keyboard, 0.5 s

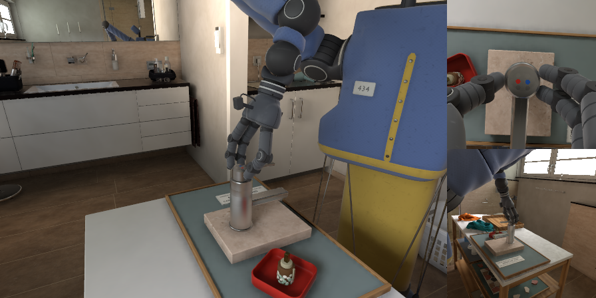R 44 284 626, -34 93 -14, -40 0 92, 41, tips 0 -33 176, 15 31 178, -15 30 177. Camera 1231, 0 35 94, 100 1 0

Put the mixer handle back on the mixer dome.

> d8 r60 s6 k1 e4 j4 z59 thumb 0 -28 1 index 0 28 0 middle 0 31 1
